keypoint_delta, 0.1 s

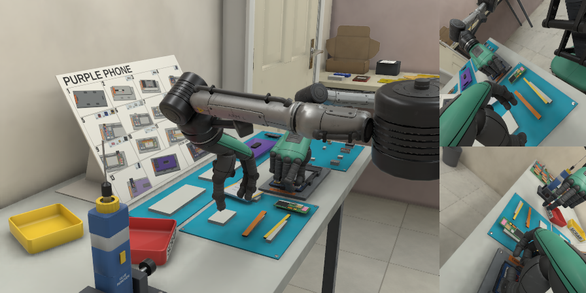R 167 401 906, -4 100 -3, -48 -5 -87, 10, tips 18 29 105, 17 66 108, 6 43 74, -9 41 66, -21 39 60. L 27 337 728, 0 100 0, -66 0 -75, 49, tips 15 -15 124, 23 -79 125, 6 -79 125, -10 -40 66, -22 -39 60. Base. Camera 1263, 0 31 95, 100 -1 0

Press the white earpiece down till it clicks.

R500517499503500504498499496t500499502i500500500m500500500r500500499l500500500 L499501500497500497503500504t500500500i500499500m500500500r500500500l501500500 B500500500
